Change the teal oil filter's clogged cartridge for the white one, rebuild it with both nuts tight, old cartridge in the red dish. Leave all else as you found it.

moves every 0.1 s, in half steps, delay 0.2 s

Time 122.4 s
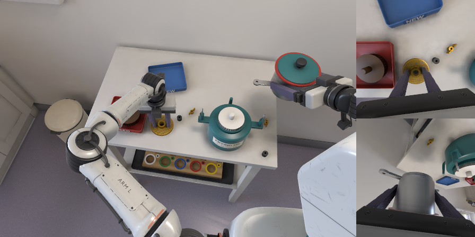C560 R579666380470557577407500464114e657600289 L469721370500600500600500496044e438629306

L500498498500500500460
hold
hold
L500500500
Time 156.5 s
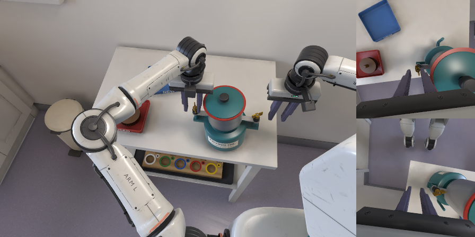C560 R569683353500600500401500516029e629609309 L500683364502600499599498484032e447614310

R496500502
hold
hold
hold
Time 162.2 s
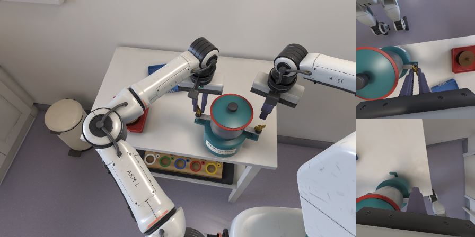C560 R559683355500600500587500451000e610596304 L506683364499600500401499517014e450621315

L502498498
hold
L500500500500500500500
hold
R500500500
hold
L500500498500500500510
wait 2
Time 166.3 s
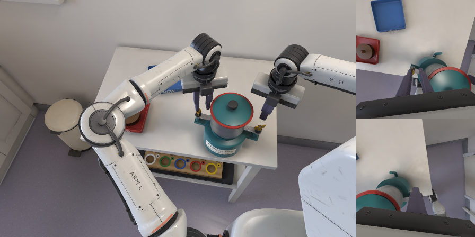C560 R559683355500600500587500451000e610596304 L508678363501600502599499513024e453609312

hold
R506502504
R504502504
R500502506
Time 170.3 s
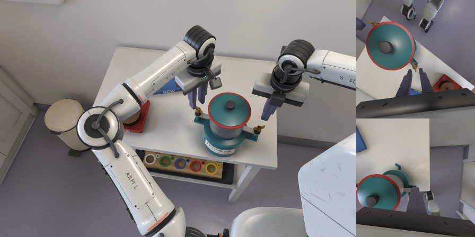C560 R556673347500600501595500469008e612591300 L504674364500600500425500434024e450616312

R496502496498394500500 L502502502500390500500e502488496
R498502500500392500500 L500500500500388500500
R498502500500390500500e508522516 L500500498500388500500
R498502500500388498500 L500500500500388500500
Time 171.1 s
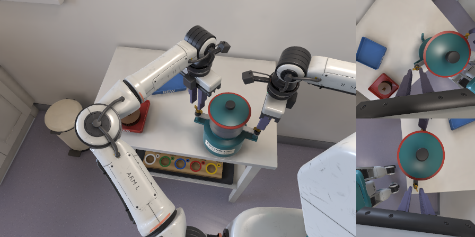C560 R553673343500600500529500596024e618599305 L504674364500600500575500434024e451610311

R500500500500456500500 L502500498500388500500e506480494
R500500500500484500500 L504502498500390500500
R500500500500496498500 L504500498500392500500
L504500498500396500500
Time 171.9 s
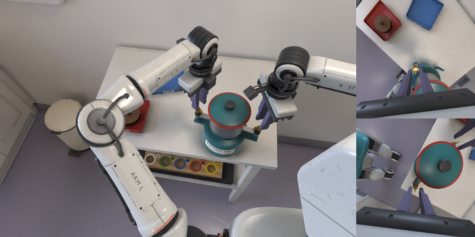C560 R553673343501600501483499599024e619603308 L505674363500600500569500572024e454604309

hold
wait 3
R502502500
hold
hold
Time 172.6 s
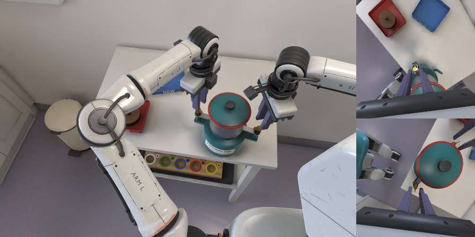C560 R553673343501600501483499599024e619603308 L506674363500600500563500577024e454603309

hold
R500508500500502502500 L500508498500504500500
R500520500498504502500 L498520498500510500500
R500534500498504500500 L498532500500516500500
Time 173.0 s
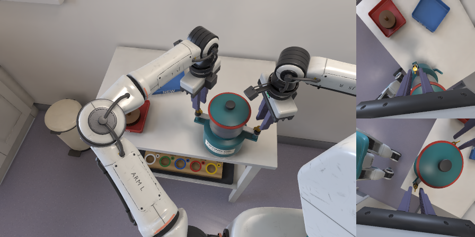C560 R553673343500600501483499599024e619603308 L506674363500600500564500577024e454603309

R498542500500506500500 L498540500502518500500
R498536498500506500500 L498534500502516500500
R498524498e498502502 L498520498500510500500
R500512500500502500500 L500508500500504500500
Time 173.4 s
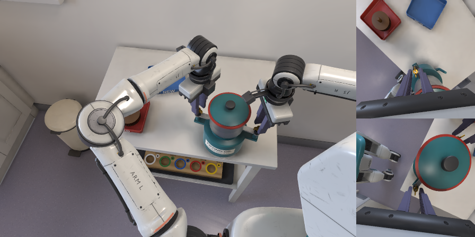C560 R553680343500600500487500599024e620606309 L505681363500600500572500569024e453606309

hold
R500500500
R500500500500500500476 L500500500500500500476
hold
hold
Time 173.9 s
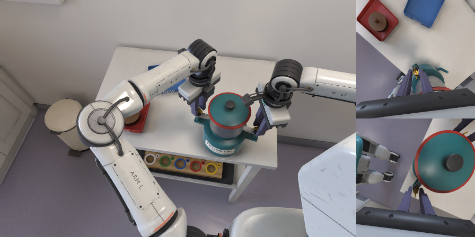C560 R553683343500600500489500599024e619606309 L505683363500600500574500567024e452607310

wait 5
R502498502 L500498500
R504496506 L502496500
R510496516
R516496526 L506494500
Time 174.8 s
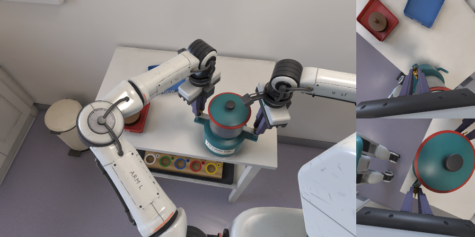C560 R553683343500600500489500599014e619606309 L505683363500600500574500567015e452607310

R518496534 L508494504
R520496540 L510496508
R520500544 L510498510
R518504544 L510500512
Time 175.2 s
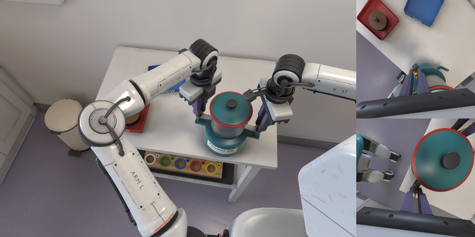C560 R555682346500600498488502599014e620607310 L506683362499600499574501567015e453607310

R514508540 L508504514
R510510534 L506508514
R508512528
L504510514
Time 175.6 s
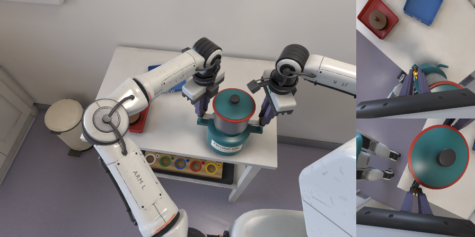C560 R558681351500600497488503599015e619609311 L507682361499600498574502567015e455606311

hold
hold
R504510520 L502506516
R504506520 L502502516
R504500520 L502498516
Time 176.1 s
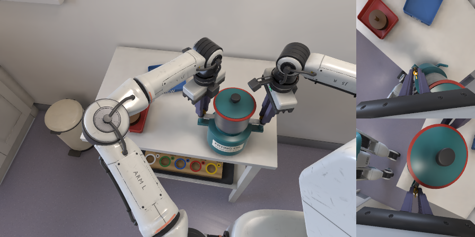C560 R559681352500600497488503599015e619610311 L508682361499600498574502567015e455606311

R504496518 L502494514
R502492516 L502490512
R502490514 L502488512
L502486510
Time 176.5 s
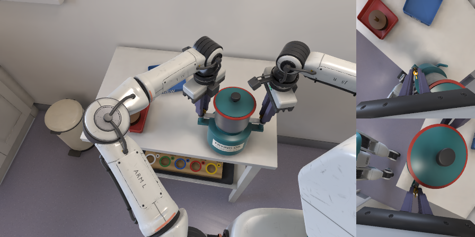C560 R559681353500600497488503599015e619610311 L508681362499600498575502567015e455606311

R502486502
R502486496 L502484496
R500490494 L500492494
R500498498 L500500498
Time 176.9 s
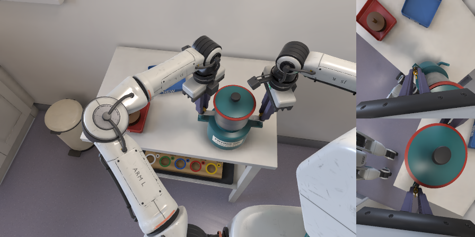C560 R559681356500600500489500599014e620609311 L508682364500600500575500567015e454606311

R500502500 L500502500
R500500498 L500500498
R502500496 L502500496
R502502496
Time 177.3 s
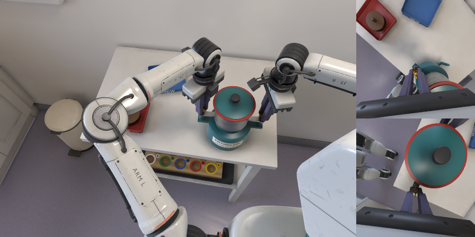C560 R559683355500600500489500599014e620610311 L508683363500600500574500567015e454607311

hold
hold
R502502496500546500500
R502502496500592500500
R502502496500608500500e490476490
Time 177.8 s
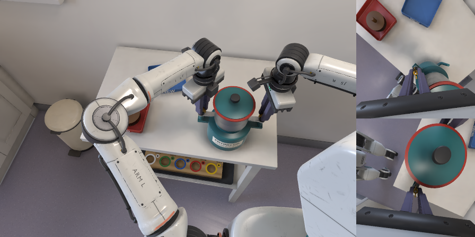C560 R559683355500600500489500599014e620610311 L508683363500600500574500567015e454607311

R502502496498608500500
R502502496498610500500
R502502496498610500500
R502502496498610500500
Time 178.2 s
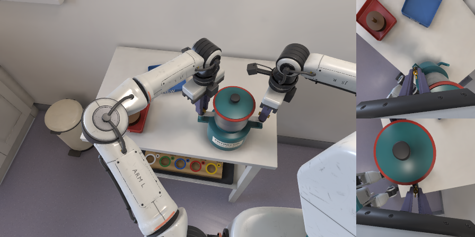C560 R559683355499600500559500581014e618606309 L508683363500600501574500567015e454607311

R502502496498610500500e482478490
R502502496498608500500
R502502496498608500500
R502502496498608500500
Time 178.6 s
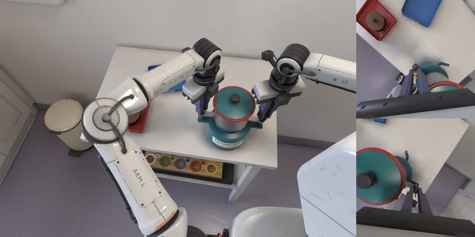C560 R559683355499600500599501510014e616601307 L508683363500600501574500567015e454607311

R502502496498610500500
R502502496498610500500
R502500496498608500500e488494496
R502500496498608500500e498502502
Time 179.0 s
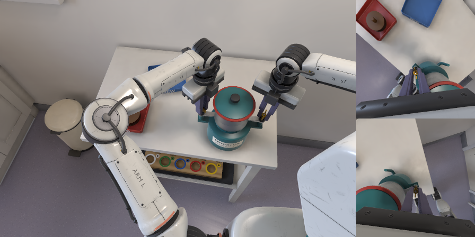C560 R559683355499600501575501433014e612597304 L508683363500600501574500567015e454607311

R502500496498602500500
R502500496498564500500
hold
hold
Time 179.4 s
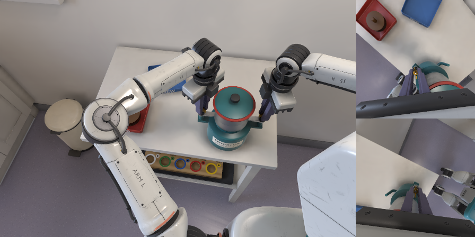C560 R559683355499600501504501400014e611595303 L508683363500600501574500567015e454607311

hold
R502500496498500498510
hold
hold
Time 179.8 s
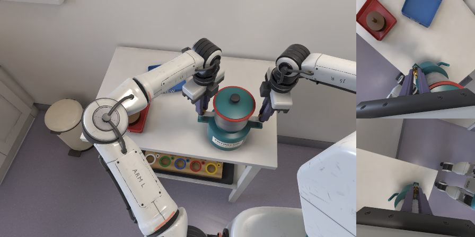C560 R559683355499600501494501400014e610595303 L508683363500600501574500567015e454607311

R502500496498498500500
hold
R500500500
R500494500
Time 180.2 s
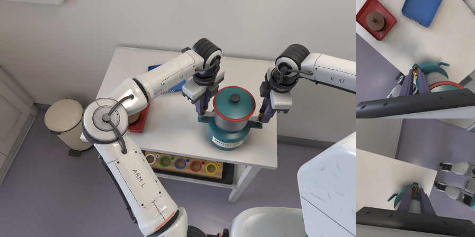C560 R559683355500600500494500400024e610595303 L508683363500600501574500567015e454607311

R500484498
R500474500500488500500
R500470500500466500500
R500476500500440500500
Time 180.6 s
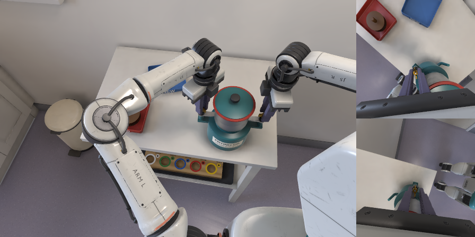C560 R559680355500600499495499400024e610595303 L508683363500600501574500567015e454607311

R500490500502414500500
R500498500500400500500
R502500498500396500500
R500500500500396502500
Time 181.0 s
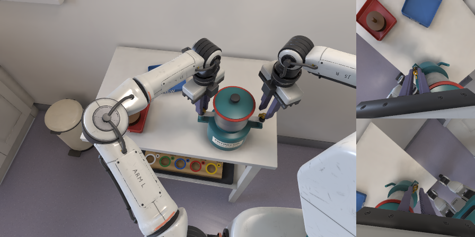C560 R559677355500600500546500411024e612596303 L508683363500600501574500567015e454607311

R500500498500396502500
R500500500502396500500
R500500500502394500500
R500500500500394500500e506514508
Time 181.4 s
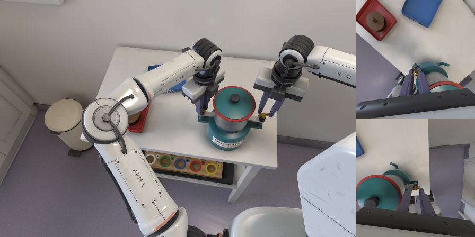C560 R559676355500600500596500470024e616600306 L508683363500600501574500567015e454607311

R500500500500396500500
R500500500500396500500
R500500498500396500500
R500500500500396502500
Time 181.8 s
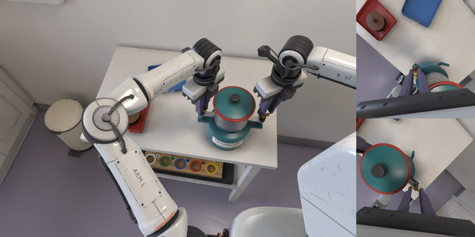C560 R559677355500600500588500548024e618604308 L508683363500600501574500567015e454607311

R500502500500398502500
R500510500500412500500
R500522498500434500500
R500528498500456500500
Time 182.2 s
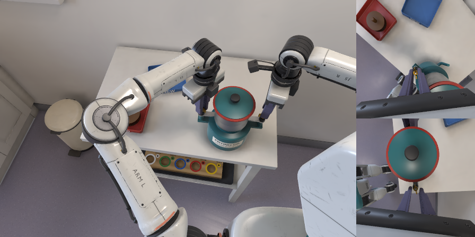C560 R559677355499600500529500596024e620609311 L508683363500600501574500567015e454607311

R500524500500474500500
R500516498500488500475
hold
hold
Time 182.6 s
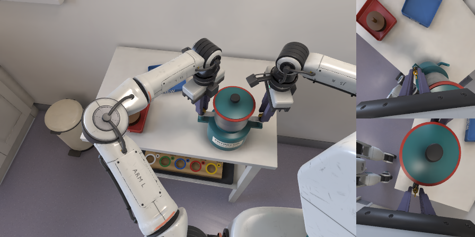C560 R559683355500600499500501600024e620613312 L508683363500600501574500567015e454607311

hold
R500500500
hold
hold
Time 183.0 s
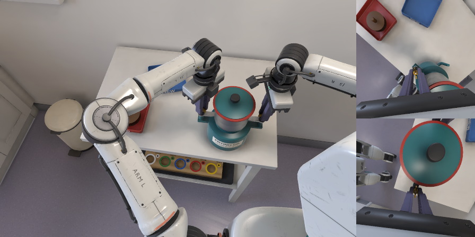C560 R559683355500600500499500600014e621613312 L508683363500600501574500567015e454607311

hold
R500500498500544500500e496486494
R500500498500588500500
R500500498500604500500
R500500498500606500500
R500500498500606500500
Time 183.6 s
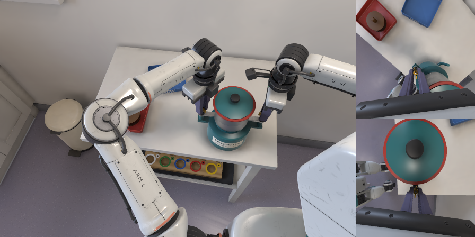C560 R559683355500600500541500591014e620611311 L508683363500600501574500567015e454607311

R500500498500604500500
R500500498498604500500e488478492
R500500498498606500500
R500500498500606500500
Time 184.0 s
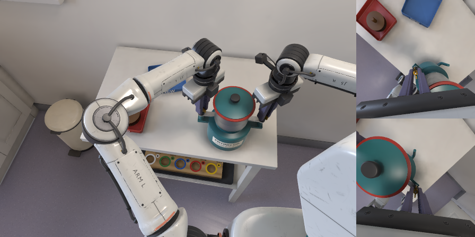C560 R559683355499600500594500534014e619608310 L508683363500600501574500567015e454607311

R498500498500606500500
R498498498498606500500
R498498498498604500500
R498498498498604500500
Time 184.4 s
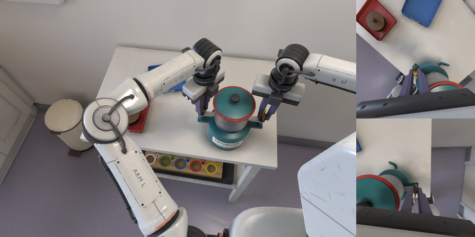C560 R559683355499600500590501456014e616603308 L508683363500600501574500567015e454607311

R498498498500606500500e478476486
R498498498500606500500
R498498498500598500500
R498498498500560500500
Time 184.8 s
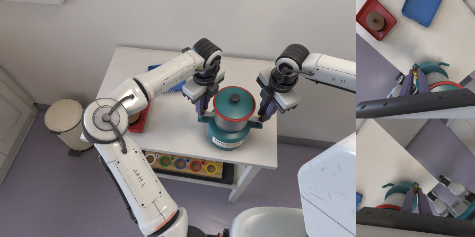C560 R559683355499600500531500405014e613599305 L508683363500600501574500567015e454607311

R498498498498520500500
hold
R498498498500500500500
hold
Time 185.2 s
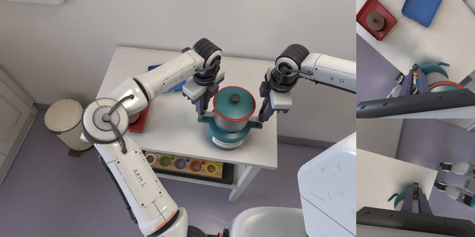C560 R559683355500600500494500400014e611596304 L508683363500600501574500567015e454607311

hold
R498498498500498500510
hold
hold
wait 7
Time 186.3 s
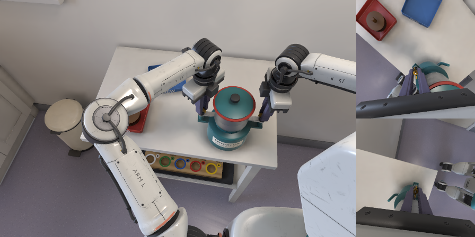C560 R559683355499600500493500400024e610596304 L508683363500600501574500567015e454607311

R502498502
R502488500
R500478500500496500500
R500472500500476500500
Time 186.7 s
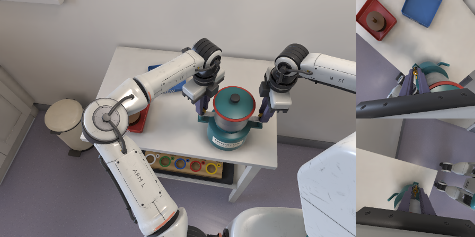C560 R559683355500600500494500400024e610596304 L508683363500600501574500567015e454607311

R500472498500454500500
R500482500500428500500
R500494500500408500500
R502500498500398500500
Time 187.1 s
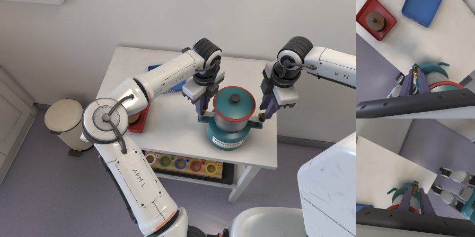C560 R559677355500600500519500402024e611595303 L508683363500600501574500567015e454607311

R500500498500396502500
R500500500500396502500
R502500500502396500500e510514508
R500500498502394500500
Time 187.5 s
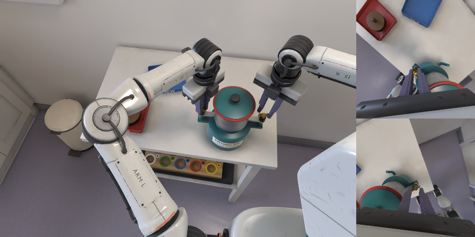C560 R559677355499600499582500443024e615600306 L508683363500600501574500567015e454607311

R498500498500394500500
R502500500500396500500
R502500500500396502500
R500500498500396500500
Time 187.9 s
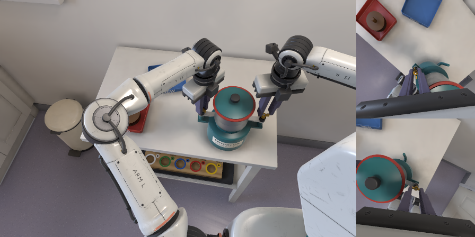C560 R559677355500600500600500510024e617604308 L508683363500600501574500567015e454607311

R500500500502396500500e504512506
R500502500500398500500
R500506500500404502500
R500516498500424502500
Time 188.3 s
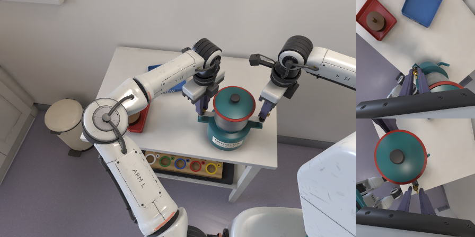C560 R559677355500600500555500584024e619607310 L508683363500600501574500567015e454607311

R502526498500446500500
R500528500500466500500
R500520500500482500475
R500510498
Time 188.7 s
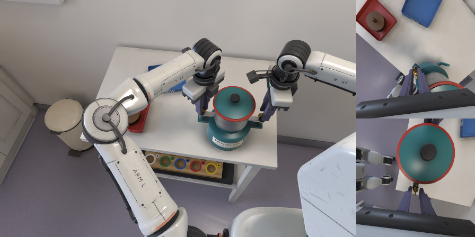C560 R559681355500600499506501600024e620612312 L508683363500600501574500567015e454607311

R500502498500498500500
hold
hold
hold
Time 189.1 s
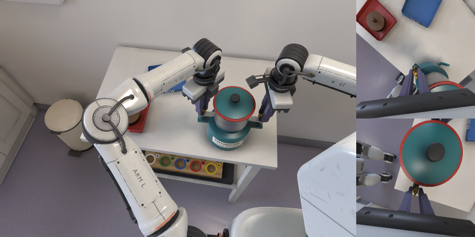C560 R559683355500600500500500600015e621614312 L508683363500600501574500567015e454607311

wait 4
R500498498
hold
hold
R500498498500546500500 L502500498498520500500
R500498498500592500500e496478492 L502500498498540500500
R500498496500608500500 L502500496500548500500
R500498496500610500500 L502500496500550500500
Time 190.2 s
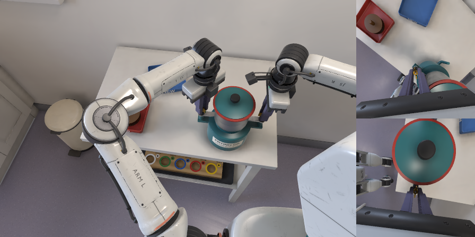C560 R559683355500600500524500597014e621613312 L508683363499600500581500559015e454607311

R500498496500610500500 L502500496500550500500e498504500
R500498496498608500500 L502500496498548500500
R500498496498608500500 L502500496498548500500
R500498496498610500500 L502500496500548500500
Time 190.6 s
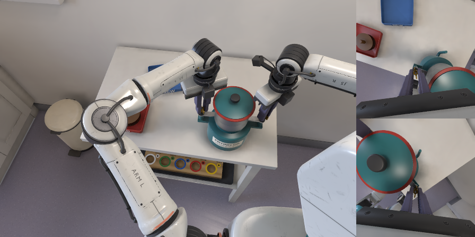C560 R559683355499600500588500548014e619608310 L508683363500600501596500526015e454608312

R500498496498610500500e484476490 L500500496500548500500
R498498496498602500500 L500500496498546500500
R498498496498564500500 L500500496498530500500
hold
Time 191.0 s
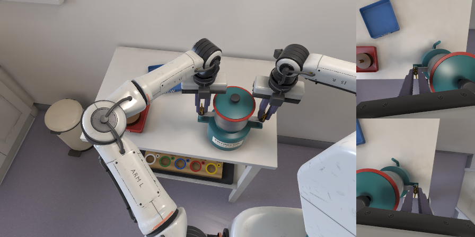C560 R559683355499600500595501468014e617604308 L508683363500600501600500491015e453610312

hold
hold
R498496496500516500500 L500500496500544500500
R498496496500530500500 L500500496500588500500e498506502
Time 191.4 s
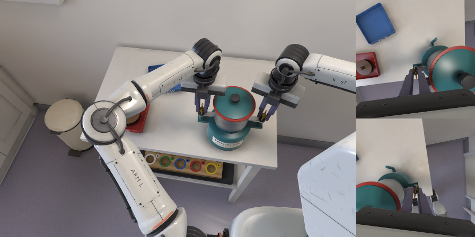C560 R559683355500600500587500451014e616603308 L508683363500600501598500482015e453611312

R498496496498534500500 L500500496498602500500
R498496496498536500500 L500500496498602502500
R498496496500536500500 L500500498500604502500
R498496496500536500500 L500500498500604500500
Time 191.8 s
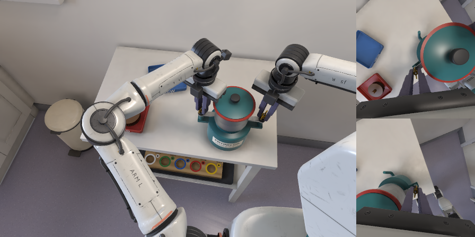C560 R559683355500600500574500433014e615602307 L508683363500600501570500429015e452612312

R498496496500536500500 L500500498500604500500e498508502
R498496496500536500500 L500500498500604500500
R498496496498536500500 L500500498500602500500
R498496496498536500500 L500500498500602502500
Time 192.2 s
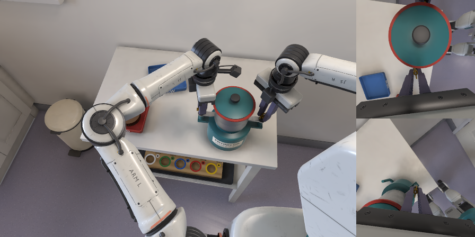C560 R559683355500600500556500417014e614600306 L508683363500600500509500400015e451615313

R498496496500536500500 L500500498500604502500
R498496496500536500500 L500500498500604500500e500506502
R498496498500536500500 L500500498500604500500
R498496498500536500500 L500500500500604500500
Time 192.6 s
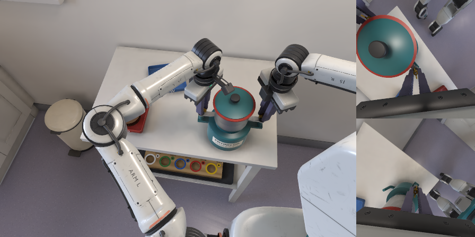C560 R559683355500600500528500404014e613599305 L508683363500600500429500430015e451618314

R498496498500536500500 L500500500500604500500
R498496498500534500500 L500500500500598500500e500504502
R498496498500520500500 L500500500500562500500
R498496498500506500500 L500500500500524500500
